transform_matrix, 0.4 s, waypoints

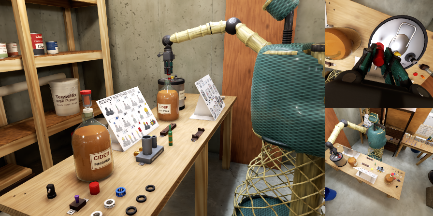R 915 -107 319, 0 0 -100, 28 -96 0, 23. Base. Camera -308 1374 564, 64 -72 -27, -76 -65 -4
matrix: 0.960 0.280 0.000 0.915 0.280 -0.960 0.002 -0.107 0.001 -0.001 -1.000 0.319; gripper: 0.023
base: 0.000 0.000 0.000

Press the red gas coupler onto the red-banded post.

matrix: 0.961 0.278 0.001 0.916 0.278 -0.961 0.001 -0.108 0.001 -0.001 -1.000 0.318; gripper: 0.000
